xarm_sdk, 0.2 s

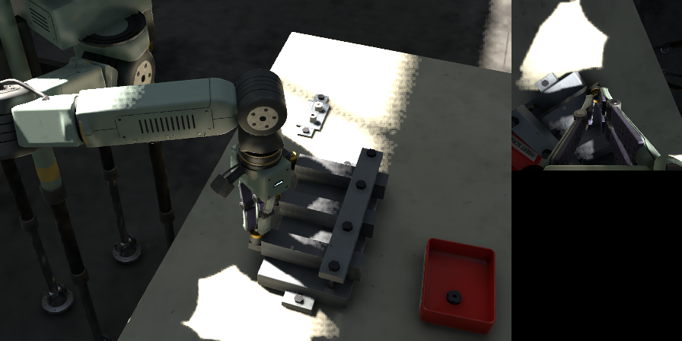R 644 -42 89, 0 0 -100, -99 13 0, 8. Base. Camera 1134 -553 895, -50 51 -70, 72 70 0
arm.set_servo_cartesian([644.4, -41.9, 88.5, 179.9, 0.1, -97.6])
arm.set_gripper_position(59)
base.move(0.0, 0.0, 0.0)

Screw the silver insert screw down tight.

arm.set_servo_cartesian([644.4, -41.8, 88.5, 179.9, 0.1, -97.5])
arm.set_gripper_position(131)
base.move(-0.2, 0.0, 0.0)
